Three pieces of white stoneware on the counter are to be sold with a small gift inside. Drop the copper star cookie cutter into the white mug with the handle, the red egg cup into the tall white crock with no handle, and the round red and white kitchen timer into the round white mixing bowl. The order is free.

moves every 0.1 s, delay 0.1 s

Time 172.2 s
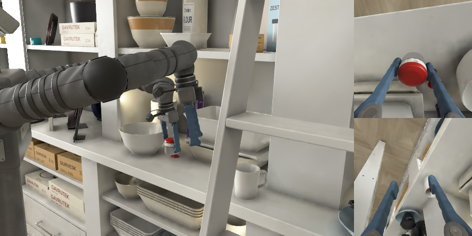C513 R518579506519598497513500599078e463523437 L496610593514599506444503583061e415532630

L473442531503496498500
L467452539503496498500
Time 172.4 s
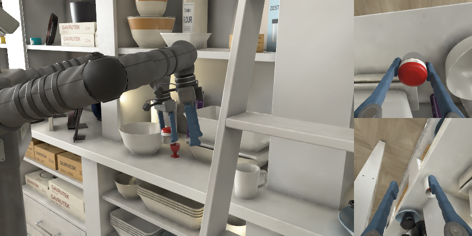C513 R518579506519598497513500599078e463523437 L492600598515599507443502582061e410526634

L461466547503496499500
L458480554503497499500
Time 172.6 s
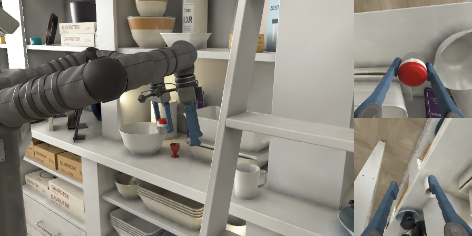C513 R518579506519598497513500599078e463523437 L486594605516598509441502581061e403522639

L457494557502497500500
L458503559
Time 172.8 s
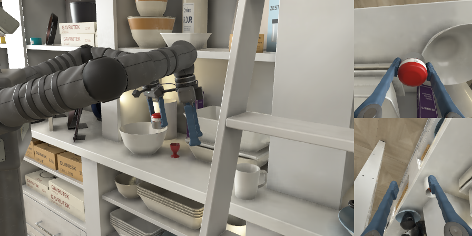C513 R518579506519598497513500599078e463523437 L480592613517598511440501580061e395521646

L459510558501499500500
L462512554501499500500
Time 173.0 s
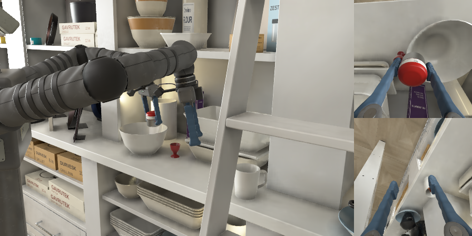C513 R518579506519598497513500599078e463523437 L473593623517598511439501579061e387522651

L468513546
L476510534
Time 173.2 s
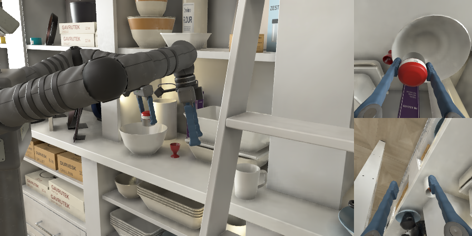C513 R518579506519598497513500599078e463523437 L468595631517598512439501579061e380524656

L484506522
hold
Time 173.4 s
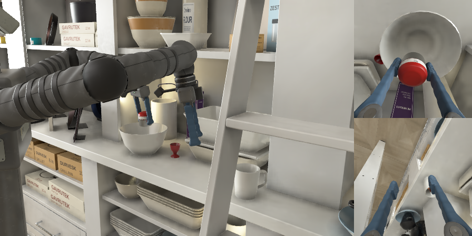C513 R518579506519598497513500599078e463523437 L465596635517598512439501579061e378525657

L496501505
hold
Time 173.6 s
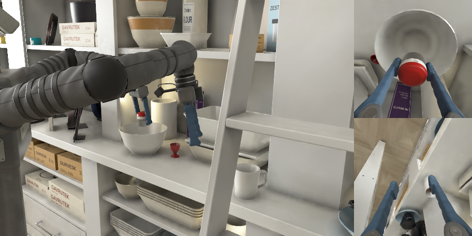C513 R518579506519598497513500599078e463523437 L464597636517598512439501579061e375526658

hold
hold
L500504500
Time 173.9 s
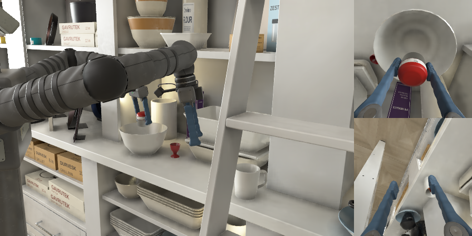C513 R518579506519598497513500599078e463523437 L464597637516598512439500579061e375526658

L500509500
L499518500499500501500
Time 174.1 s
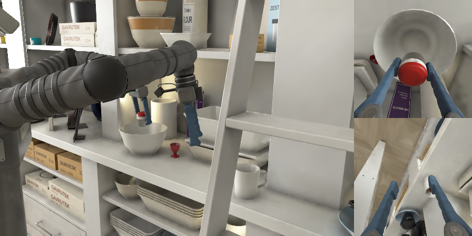C513 R518579506519598497513500599078e463523437 L464598637516598512439500579061e375526658

L499528499498500502500
L499538499498500503500
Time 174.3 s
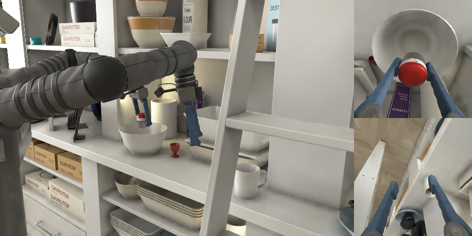C513 R518579506519598497513500599078e463523437 L464600637516598512438500579061e376528659

L498546499497500504500
L498549500497500504500
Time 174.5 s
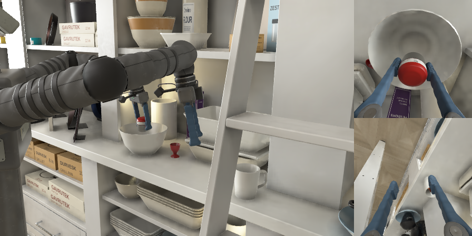C513 R518579506519598497513500599078e463523437 L463607636514598511438500579061e377531659

L498548500497500504500
L499542500
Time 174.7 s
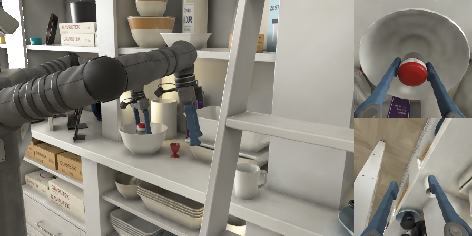C513 R518579506519598497513500599078e463523437 L463615637511599509438500579061e379534659

L499534499
L499525500
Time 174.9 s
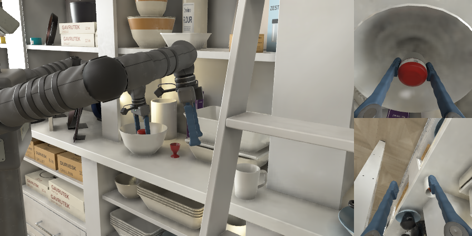C513 R518579506519598497513500599078e463523437 L463621636510599508438500579061e380537658

L500518500500500500517
L500511500
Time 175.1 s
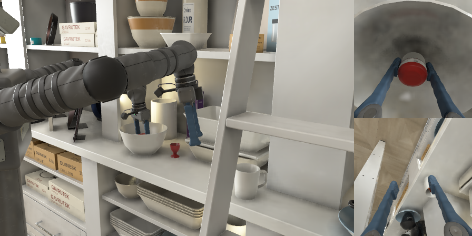C513 R518579506519598497513500599078e463523437 L463626636510599508438500579061e381539658

hold
hold
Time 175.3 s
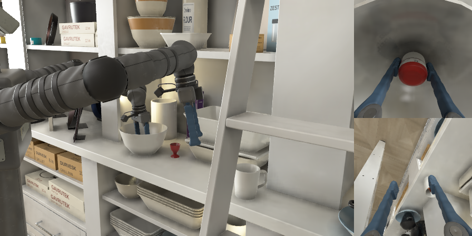C513 R518579506519598497513500599078e463523437 L463627636510599508438500579070e381539658

hold
hold
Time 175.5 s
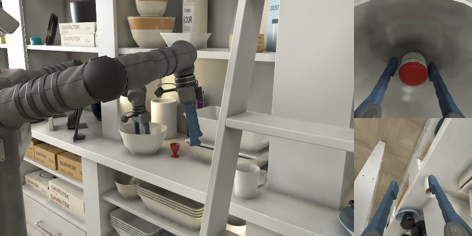C513 R518579506519598497513500599078e463523437 L463627636510599508438500579078e381539658

hold
L499494500
L499485500
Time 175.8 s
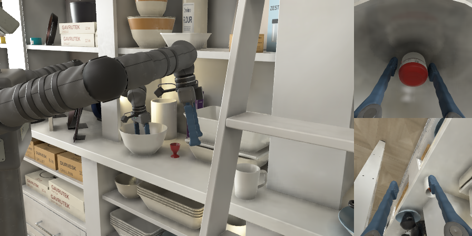C513 R518579506519598497513500599078e463523437 L463627636510599508438500579078e381539658

L500468500
L500453500500500499500
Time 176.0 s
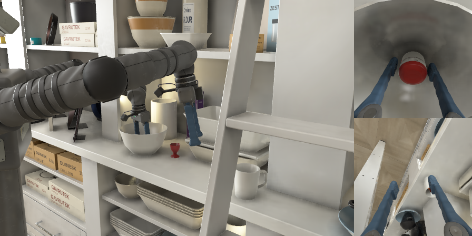C513 R518579506519598497513500599078e463523437 L463625636510599508438500579078e381538659

L500439500502500498500
L502432499503501496497
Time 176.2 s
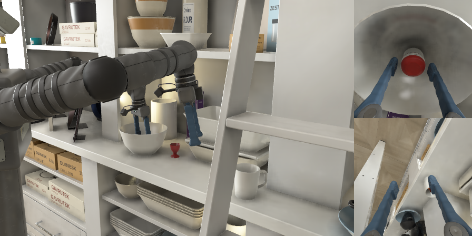C513 R518579506519598497513500599078e463523437 L463617636510599508438500579078e379536659

L512435491504506494500
L523445483504512493493
